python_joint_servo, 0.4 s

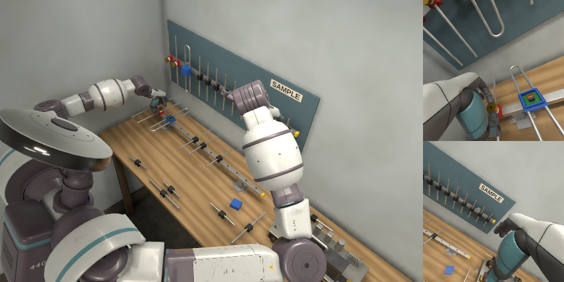R joints 107 40 -47 113 63 -111 55, 688 -157 506, 0 0 -100, 100 0 0, 119, tips 21 -14 152, 30 130 154, 6 130 155. L joints 70 67 -47 79 59 -54 25, 795 636 100, 0 1 -100, -97 -25 0, 10, tips 24 -36 133, 28 -77 135, 9 -55 79. Torso joints 470. Base. Camera 10 -599 1211, 51 52 -68, 74 -68 4
right.servo_j([1.873, 0.703, -0.816, 1.968, 1.102, -1.942, 0.953])
right.gripper.move(0.119)
right.move_thumb(0.021, -0.014, 0.152)
right.move_index(0.030, 0.130, 0.154)
right.move_middle(0.006, 0.130, 0.155)
left.servo_j([1.227, 1.162, -0.818, 1.377, 1.024, -0.950, 0.444])
left.gripper.move(0.010)
left.move_thumb(0.024, -0.036, 0.133)
left.move_index(0.028, -0.077, 0.135)
left.move_middle(0.009, -0.055, 0.079)
torso.move(0.470)
base.move(0.000, 0.000, 0.000)

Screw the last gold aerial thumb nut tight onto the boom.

right.servo_j([1.872, 0.704, -0.816, 1.969, 1.102, -1.941, 0.953])
left.servo_j([1.235, 1.153, -0.798, 1.299, 1.261, -0.904, 0.020])
left.gripper.move(0.000)
left.move_thumb(0.027, -0.060, 0.121)
left.move_index(0.031, -0.055, 0.122)
left.move_middle(0.009, -0.056, 0.078)
